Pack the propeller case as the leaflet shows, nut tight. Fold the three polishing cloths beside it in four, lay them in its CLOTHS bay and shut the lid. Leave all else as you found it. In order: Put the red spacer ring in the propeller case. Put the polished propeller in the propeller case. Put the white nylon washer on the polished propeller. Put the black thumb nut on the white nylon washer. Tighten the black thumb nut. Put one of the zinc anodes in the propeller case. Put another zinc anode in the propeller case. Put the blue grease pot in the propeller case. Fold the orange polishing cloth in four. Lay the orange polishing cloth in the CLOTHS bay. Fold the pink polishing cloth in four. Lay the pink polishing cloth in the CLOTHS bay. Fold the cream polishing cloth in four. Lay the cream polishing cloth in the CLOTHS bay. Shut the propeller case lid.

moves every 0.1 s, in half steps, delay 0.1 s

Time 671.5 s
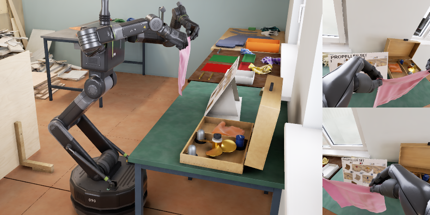C521 R527594704519571568596500473000t519544626i526554626m508551626r490543556l478542551e420578649 L543594762480567428404500527000t518458625i525447626m507453624r490457556l478458551e513613860

B495430501
B495429500
B495430500
B495430501
L500498504501500502500 B494429501
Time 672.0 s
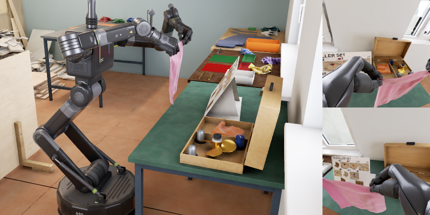C521 R513594666519571568596500473000t519544626i526554626m508551626r490543556l478542551e407578615 L529594725480567428404500527000t518458625i525447626m507453624r490457556l478458551e501613826

B495430501
L497498503500500500500 B495431500
B495433501
B495435501
B495436501
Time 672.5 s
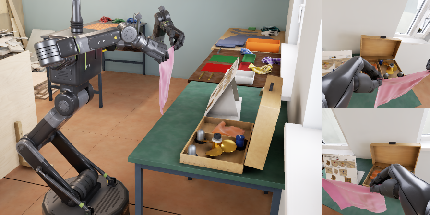C521 R501594632519571568596500473000t519544626i526554626m508551626r490543556l478542551e395578581 L516594691480567429404500526000t518458625i525447626m507453624r490457556l478458551e488613792

R497498503499500498500 B496440500
L500498504 B496441500
R498498501 B496445500
B496448501
B496453501
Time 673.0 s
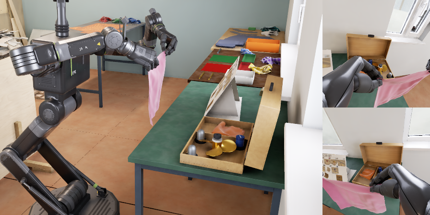C521 R490594603519571568596500473000t519544626i526554626m508551626r490543556l478542551e384578551 L506594661480567429404500526000t518458625i525447626m507453624r490457556l478458551e477613762

B497456500
B497460500
B497464500
B497469501
B498474500
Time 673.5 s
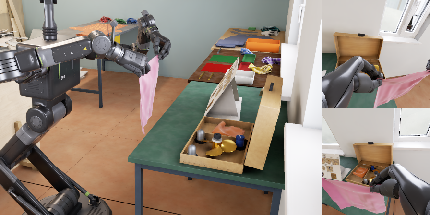C521 R482594582519571568596500474000t519544626i526554626m508551626r490543556l478542551e377578530 L498594641481567429403500526000t518458625i525447626m507453624r490457556l478458551e469613742

B499479500
B499483500
B499488501
B499494500
hold
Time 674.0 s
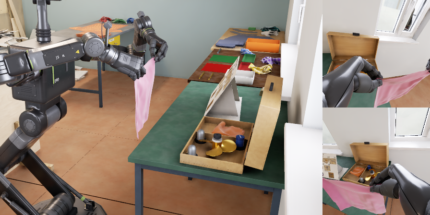C521 R479594572519571568597500474000t519544626i526554626m508551626r490543556l478542551e373578520 L494594631481567428403500526000t518458625i525447626m507453624r490457556l478458551e465613732

hold
hold
hold
hold
hold
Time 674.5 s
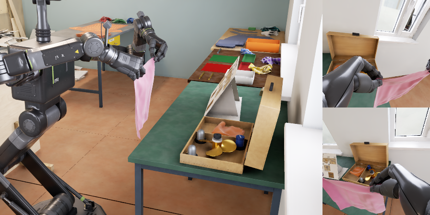C521 R479594572519571568596500474000t519544626i526554626m508551626r490543556l478542551e373578520 L494594631481567428403500526000t518458625i525447626m507453624r490457556l478458551e465613731

hold
hold
hold
hold
hold
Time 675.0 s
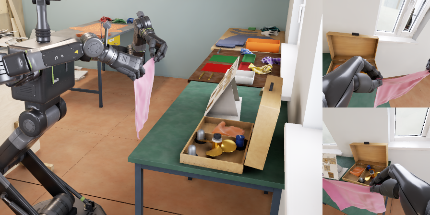C521 R478594572519571568596500474000t519544626i526554626m508551626r490543556l478542551e373578520 L494594631481567428403500526000t518458625i525447626m507453624r490457556l478458551e465613731

hold
hold
hold
R491506510 L491506510
R482514520 L483514517
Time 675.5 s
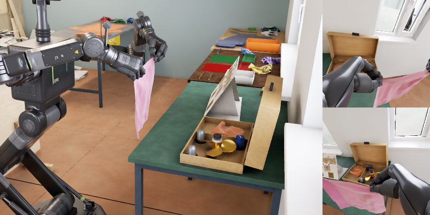C521 R478594572519571568596500474000t519544626i526554626m508551626r490543556l478542551e373578520 L494594631481567428403500526000t518458625i525447626m507453624r490457556l478458551e465613731

R476520527 L478520526502500499500
R473522530 L476522527
R469526531 L475526529502502499500
R468528534 L473528530502502499500
R470528533 L472528533
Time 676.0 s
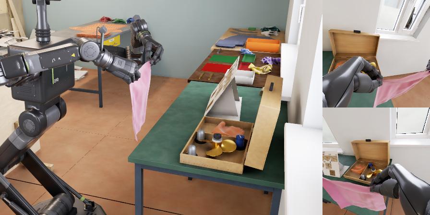C521 R473600578519571568596499474000t519544626i526554626m508551626r490543556l478542551e370580519 L489600636481568429403500526000t518458625i525447626m507453624r490457556l478458551e462617738

R470528533 L472528533502502499500
R468528534500502500500 L471528531504502499500
R468528534 L473528530
R469528531 L473530530
R473530530e493504498 L477532528503500501500
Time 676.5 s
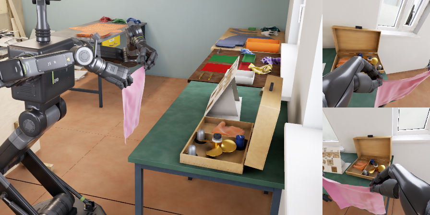C521 R466607586520571568596499473000t519544626i526554626m508551626r490543556l478542551e366583518 L483607643481570431404501527000t518458625i525447626m507453624r490457556l478458551e456620747

R475536525501500502500e493504498 L479534523
R480540521e495506498 L483538517
R485544512e497512497 L487542511
R490546508 L490546508
R493550505 L493550505
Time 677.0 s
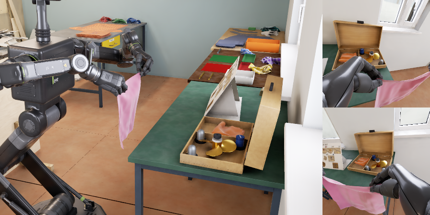C521 R460617591519571568596500472000t519544626i526554626m508551626r490543556l478542551e365584517 L478617649481570432404500527000t518458625i525447626m507453624r490457556l478458551e449624755

R495550504 L494552502
R496550501 L496552501
R496550500 L496548501
R496546500 L496544501
R496540501 L496540501
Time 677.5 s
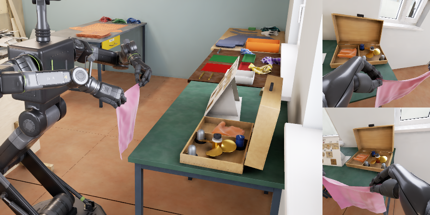C521 R459630592519571568596500473000t519544626i526554626m508551626r490543556l478542551e365589516 L477630649480570432404500527000t518458625i525447626m507453624r490457556l478458551e443628759

R498532501 L498534501
R498526501 L498526501
R498514501 L498516501
hold
hold
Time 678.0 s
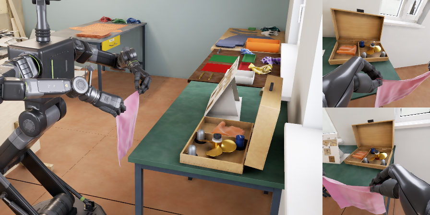C521 R459638592519571568596500473000t519544626i526554626m508551626r490543556l478542551e366592516 L476638649480570432404500527000t518458625i525447626m507453624r490457556l478458551e440631761

hold
hold
hold
R502500499 L503498501
R504500499
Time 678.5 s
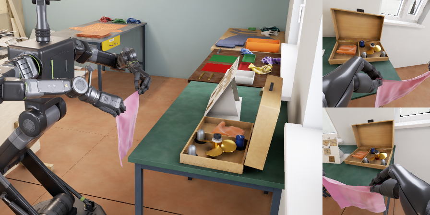C521 R459638592519571568596500473000t519544626i526554626m508551626r490543556l478542551e366592516 L476638649480570432404500527000t518458625i525447626m507453624r490457556l478458551e440631761

hold
hold
R498498501
hold
hold
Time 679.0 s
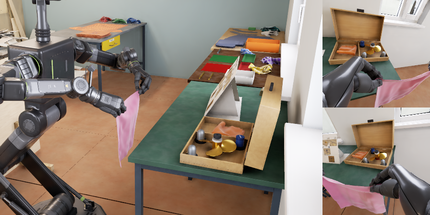C521 R459638592519571568596500473000t519544626i526554626m508551626r490543556l478542551e366592516 L477638649480570432404500527000t518458625i525447626m507453624r490457556l478458551e440631761

R502506499e505496502 L502506499
R504516499e504498499 L504516499
R506522498 L506522498
R506524500 L506524500501500497500
R508524499499500498500 L507524497
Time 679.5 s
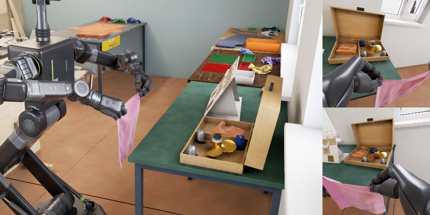C521 R460641591519571568596500473000t519544626i526554626m508551626r490543556l478542551e367592516 L478641649481570432404500527000t518458625i525447626m507453624r490457556l478458551e440632760

R509524496 L509524496
R513522495500500500500 L513522495501500502500
R517520495501500504500 L517520495501500504500
R519518495 L520518496501500504500
R521516494502500506500 L524516495502500506500
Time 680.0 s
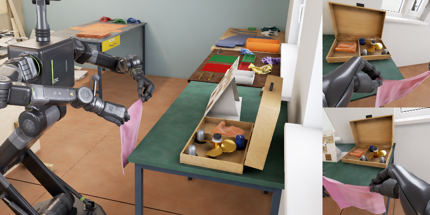C521 R463647590518571568596501473000t519544626i526554626m508551626r490543556l478542551e371594516 L481647648480571433404499527000t518458625i525447626m507453624r490457556l478458551e440635759

R523514493502500506500 L525516492500500506500
R528512493502500506500 L525514492500500506500
R528514493500500506500e532482509 L526514494502500506500e506504493
R527512492500502506500 L526512494502500506500e516498485
R525512492500502506500 L526512494502500506500
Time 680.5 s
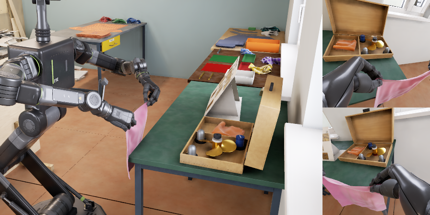C521 R469651589515570569596506473000t519544626i526554626m508551626r490543556l478542551e377592518 L486651646476571433404494528000t518458625i525447626m507453624r490457556l478458551e442637755

R523514493502500506500e526504507 L525512492502500506500
R526512494502500506500e522508506 L526512494502500506500
R525512492502500506500e524514508 L526512494502500506500
R525512492500500506500e524508508 L525512492502498506500
R527512492500500506500 L527512492500498506500
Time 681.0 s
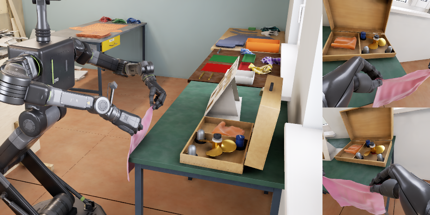C521 R476655587511570571595512473000t519544626i526554626m508551626r490543556l478542551e384592520 L494655644472571435405488528000t518458625i525447626m507453624r490457556l478458551e446637751

R527512492502500506500 L525512492501500508500
R527508492502500506500 L528508493502500506500
R527506492501500508500 L528508493502500506500
R527506492501500508500 L528506493502500506500
R528504493503500507500 L528504493503500507500
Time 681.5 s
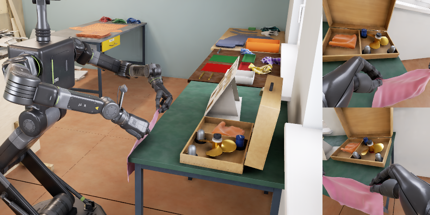C521 R483658585506570571594519473000t519544626i526554626m508551626r490543556l478542551e390593522 L501658642468570436406482527000t518458625i525447626m507453624r490457556l478458551e450638745

R528504493502502506500 L528502493503500507500
R529502493502502506500 L527504492503500507500
R529502493500500506500 L529502493500498506500
R529502491501500508500 L529502493500498506500
R527502492503500507500e527510513 L529502493502500506500
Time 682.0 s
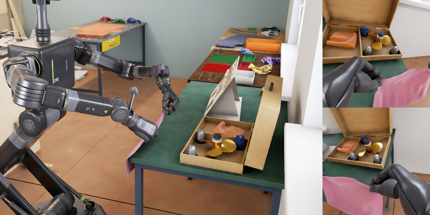C521 R491659583503569573593525473000t519544626i526554626m508551626r490543556l478542551e396597524 L508659640464569437407475526000t518458625i525447626m507453624r490457556l478458551e454637738

R527502492502500506500 L527502492502500506500
R528504493500500506500 L528504493503500507500
R529500493500500506500 L528500493503500507500
R528502493503500507500 L528502493503500507500
R523502493502500506500 L523502493502500506500
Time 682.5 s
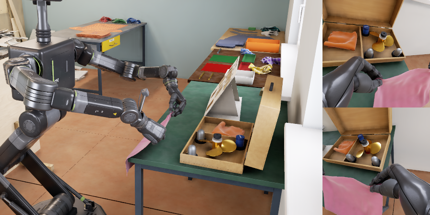C521 R498660580498567574591531474000t519544626i526554626m508551626r490543556l478542551e403600528 L516660638459568439409468526000t518458625i525447626m507453624r490457556l478458551e458637731

R519502495502500506500 L521502494500498504500
R517500495 L517500495501498504500
R516500496501502504500 L514500497501500504500
R508500499 L508498499
hold
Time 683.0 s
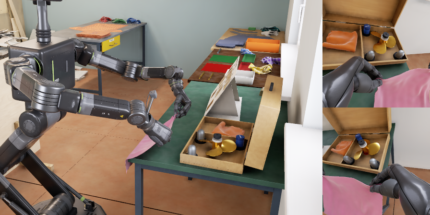C521 R503661579496566575590535474000t519544626i526554626m508551626r490543556l478542551e407603531 L521661637456566439410464526000t518458625i525447626m507453624r490457556l478458551e461635725

hold
hold
L498498501
hold
hold
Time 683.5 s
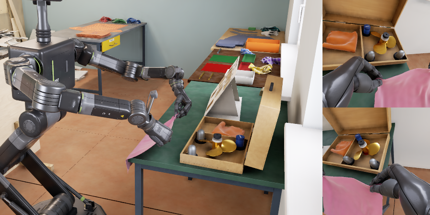C521 R503661579496566575590536474000t519544626i526554626m508551626r490543556l478542551e408603532 L521661637456566439410464526000t518458625i525447626m507453624r490457556l478458551e461635724

hold
hold
hold
hold
hold
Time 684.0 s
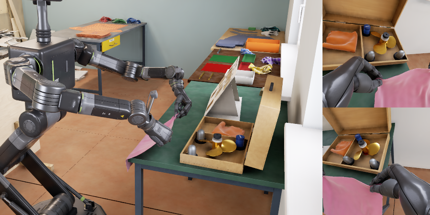C521 R503661579496566575590536474000t519544626i526554626m508551626r490543556l478542551e408603532 L521661637456566439410464526000t518458625i525447626m507453624r490457556l478458551e461635724

hold
hold
R502498499 L502498499
R506498498499498503500 L508498499501500502500
R512498497500498504500 L512498497500500504500
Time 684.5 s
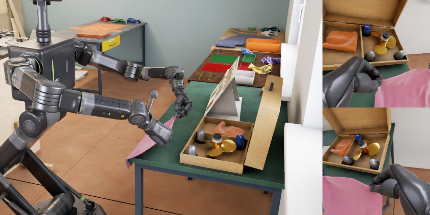C521 R503661579496566575590536474000t519544626i526554626m508551626r490543556l478542551e408603532 L521661636456566439410464526000t518458625i525447626m507453624r490457556l478458551e461635724

R516498496 L516500496500500504500
R517500495501500504500 L517500495501500504500
R517500495501500504500 L517498495501500504500
R517500495501500504500 L517500495
R517498495500500504500 L517500495501498504500
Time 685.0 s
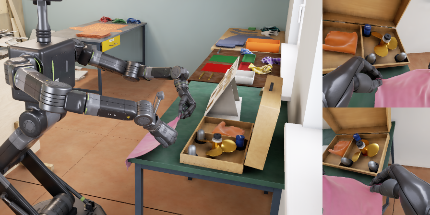C521 R508662578493565576589539475000t519544626i526554626m508551626r490543556l478542551e412605535 L526662635454565440412461525000t518458625i525447626m507453624r490457556l478458551e463633719

R516498496500500504500 L516498496
R513498499501500504500 L512498497501500504500
R511500500 L510500498
R506500500 L507498497
R502498499
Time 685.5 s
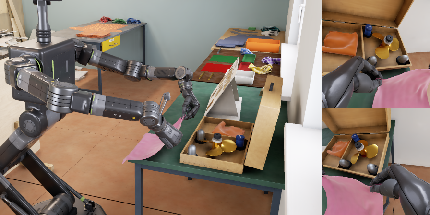C521 R512662577491564576587542476000t519544626i526554626m508551626r490543556l478542551e417606539 L530662634452564440413458525000t518458625i525447626m507453624r490457556l478458551e465630713

hold
R498496501
hold
hold
hold
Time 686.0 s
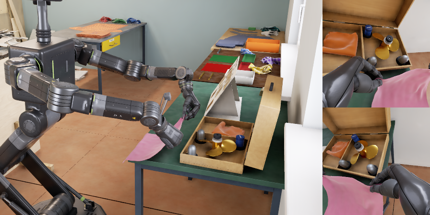C521 R512662576491564576587542475000t519544626i526554626m508551626r490543556l478542551e417607540 L530662634452564440413458525000t518458625i525447626m507453624r490457556l478458551e465630712

hold
L496496501
hold
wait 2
R500494500 L500494500499500503500
R502490499 L502490499
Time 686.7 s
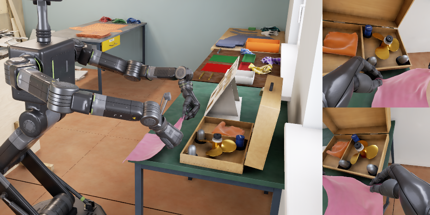C521 R512662576491564576587542475000t519544626i526554626m508551626r490543556l478542551e417607540 L530662634452564440413458525000t518458625i525447626m507453624r490457556l478458551e465630713

R506486500501500502500e512490515 L506486498
R508484499 L508484499
R509482496 L508482499
R507484497 L507484497
R507482497 L507482497
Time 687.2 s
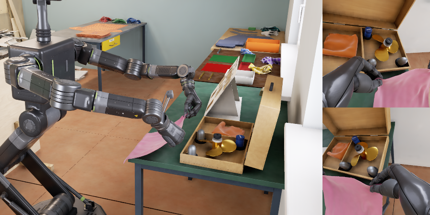C521 R514660576490564576587543476000t519544626i526554626m508551626r490543556l478542551e419605542 L532659633451564440413457525000t518458625i525447626m507453624r490457556l478458551e466627710

R507482497 L509482496
R508482499 L507482497
R506484500498500501500 L506486498
R504488500 L504488500
R502490499 L503490501
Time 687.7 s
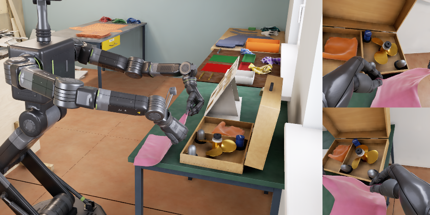C521 R516656575490564576587543476000t519544626i526554626m508551626r490543556l478542551e421604544 L534656632451564440413457525000t518458625i525447626m507453624r490457556l478458551e467624707

R500494500 L500494500
hold
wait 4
R496498501
hold
hold
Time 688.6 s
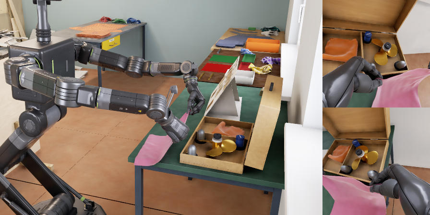C521 R517655575490564576587543475000t519544626i526554626m508551626r490543556l478542551e422604545 L535655632452564440413457525000t518458625i525447626m507453624r490457556l478458551e468623706

R493500503498502494500 L493500503499500496500
R487504505498502490500 L486504503496500491500
R483506505496500484500 L479506506496500484500
R483506505495500481500 L477506507494500479500e486530553
R483508505493500477500 L477508507493500477500e482530552
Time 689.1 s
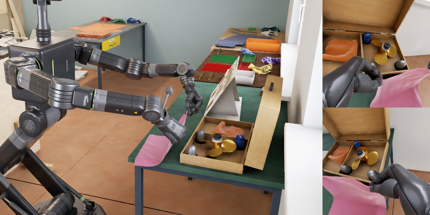C521 R515657575495567574590535474000t519544626i526554626m508551626r490543556l478542551e418603541 L532656633456566439410465526000t518458625i525447626m507453624r490457556l478458551e466627711

R481508505495500476500 L476510505494500479500
R480510504496500478500 L476510505494500479500
R480510504494500479500 L476510505494500479500
R481510505494500479500 L476510505494500479500
R479510506493500477500 L474510506494500479500
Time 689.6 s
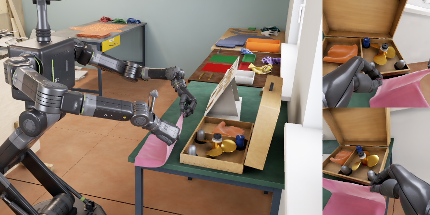C521 R512659576507570571594518473000t519544626i526554626m508551626r490543556l478542551e409604533 L528659634468570436405482527000t518458625i525447626m507453624r490457556l478458551e461635723

R479510506495500476500 L474510506493500477500
R479510506496500478500 L472508507491500478500
R478510504495500481500e482490488 L472508507493500481500
R477508507495500483500e488478492 L473508508493500483500
R476506510495500483500e494466496 L473508508495500483500
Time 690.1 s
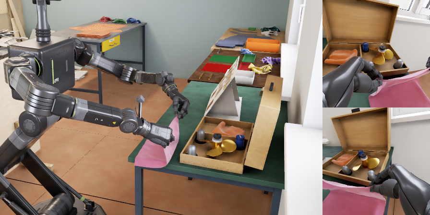C521 R507663577522571567596497472000t519544626i526554626m508550626r490543556l478542551e403605528 L522662635483571431404503527000t518458625i525447626m507453624r490457556l478458551e455641732

R474508510496500484500e501460502 L472508507495500483500
R474508510496500484500e510448509 L471508507496500484500
R473506508496500484500e513452512 L471508507494500485500
R472506507495498483500e511464511 L471508507493500483500
R474510504493500483500e501488502 L472512507495500483500
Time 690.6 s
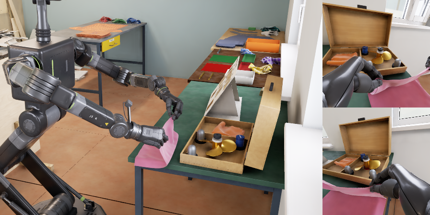C521 R501665578532569565594482472000t519544626i526554626m508550626r490543556l478542551e404593529 L516665636493569428405518527000t518458625i525447626m507453624r490457556l478458551e448646739

R474510506494500485500 L472510507496500484500
R474516506496500489500 L472514507497502488500
R477514507497500488500e490520491 L474512506496502489500
R475516508497500488500e487526490 L476514505496500489500e477514513
R475514508497500488500e487526490 L477516507496500489500
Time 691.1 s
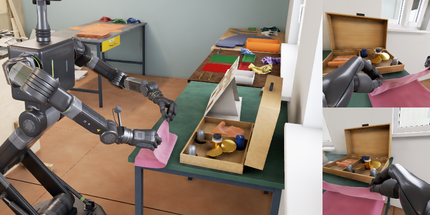C521 R496669580540567562592470473000t519544625i526554626m508550626r490543556l478542551e403593529 L510668638501567426408530526000t518458625i525447626m507453624r490457556l478458551e441651743

R477512507497500488500e485526489 L475514508497500488500
R478514509497500488500e488528492 L477514507497500488500
R477516507498500490500e486530491 L476514505496500491500
R480512508498500490500e486528493 L481512505496500491500
R481512505496500491500e486528493 L481514505496500491500
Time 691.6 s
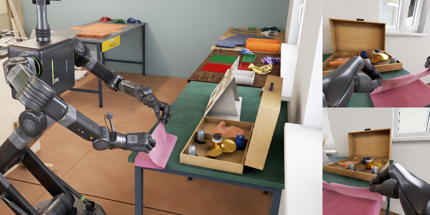C521 R491672581547565560588461474000t519544625i526554626m508550626r490543556l478542551e400600526 L504672639507565424411539525000t518458625i525447626m507453624r490457556l478458551e435655746

R485508506497500493500e486522493 L484510504499500492500
R486508503498500494500e486520493 L486508503498500494500
R491504504 L491502504
L494500502499500498500
hold
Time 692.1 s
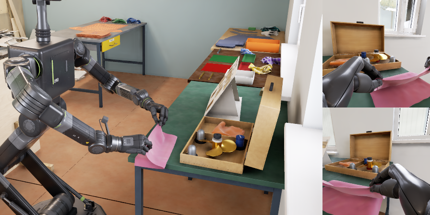C521 R488675582550563559586456475000t519544625i526554626m508550626r490543556l478542551e397605525 L501675640510563423413544525000t518458625i525447626m507453624r490457556l478458551e430659746

hold
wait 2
R496500501499500498500 L496500501
R493502503e490512495 L493504503499500498500
R487506505499498496500e484518493 L487508505499500496500
R484508504e483522494 L484508504
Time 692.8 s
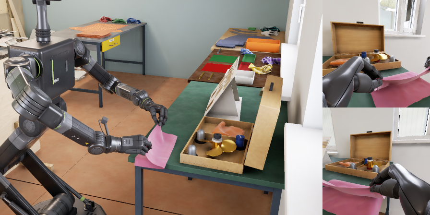C521 R487675582550563559586455475000t519544625i526554626m508550626r490543556l478542551e396606524 L501675640511563423414544524000t518458625i525447626m507453624r490457556l478458551e429659746

R483510505499500496500e485522495 L483510505499500496500
R483510505500500496500e485522495 L483510505500500496500
R483510505498500494500e485520495 L483512505500500496500
R484510504e486520497 L484508504498500494500
R486510503499500496500e486518497 L484512504
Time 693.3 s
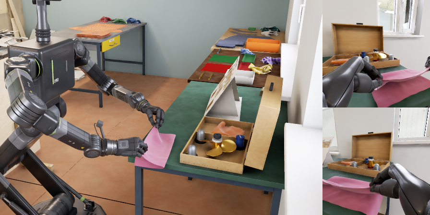C521 R483678583552562558584452476000t519544625i526554626m508550626r490543556l478542551e392612523 L497678641513563423415548524000t518458625i525447626m507453624r490457556l478458551e424662747

R486514503e489524500 L485516506
R486514503e488518498 L487514505499500498500
R487514505e489520500 L489514504
R489512504499500498500 L488512503
R491512504 L491512504
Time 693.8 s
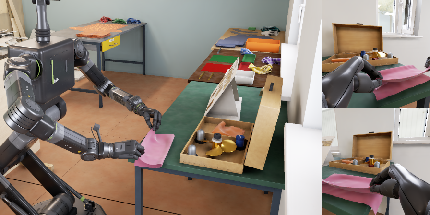C521 R480682584553562558584451476000t519544625i526554626m508550626r490543556l478542551e389617523 L494682642514561422416549524000t518458625i525447626m507453624r490457556l478458551e420664748

R493508503 L493508503
R494506502 L494506502499500498500
L496502501
R498500501499500498500
hold
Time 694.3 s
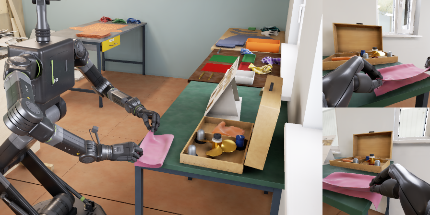C521 R479684584553562558583450476000t519544625i526554626m508550626r490543556l478542551e388618523 L492684643515561422417550523000t518458625i525447626m507453624r490457556l478458551e418665748

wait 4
R500498500
hold
hold
hold
Rt498523490i495487495m497491494 Li496512495
Rt498514494i496493497m498496496r500500502l501499502 Lt499487494i497507497m499501498r500502502l500501501
Rt497498498i498502499m499506499r500499504l500499503 Lt498501498i499496499m500492500r500504504l501503504
Rt497488499i500511500m500512500r500498505l501498507 Lt497510499i499491499m500485501r500501507l500501506
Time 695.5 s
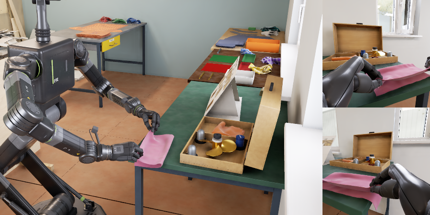C521 R479684584554561558583450476000t518544625i525554626m506550625r490543557l478542552e388619523 L493684643515561422417550523000t518458625i524447626m507453623r490458557l478459551e418665748

Rt497486499i499509499m500513501r500499504l501498506 Lt497512500i499491499m500484502r500501505l501502507
Rt498487499m500510501l501499504 Lt497512501i499493500m499487503r500500503
Rt499495500i499501499m500503500r500500502l500499503 Lt499505501i500497500m499496501r500500502
Rr500500502 Lt500501500r500500502l500500502
Ri500499500r500500502 Lm500502500r500500502
